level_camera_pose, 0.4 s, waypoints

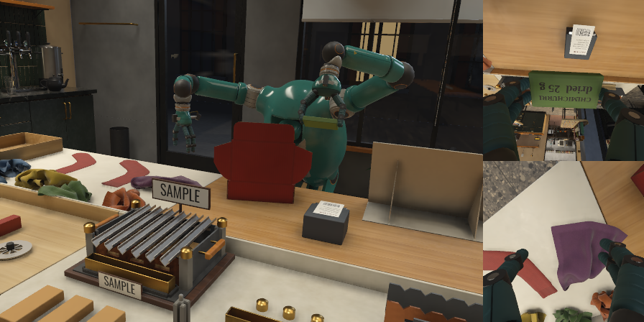R -230 380 1597, 0 100 1, 62 1 -79, 110, tips 0 -64 146, 12 63 147, -12 63 147. L 251 191 1207, -19 86 -46, 93 1 -37, 99, tips 0 61 146, 12 -55 146, -12 -55 146. Base. Camera 530, 1 26 96, 100 -4 0
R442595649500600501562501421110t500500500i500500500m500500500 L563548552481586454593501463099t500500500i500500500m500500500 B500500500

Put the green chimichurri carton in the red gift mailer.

R442595649500600501562500421111 L563548552481587454593501463084t500485502i500512500m500512500 B480431610
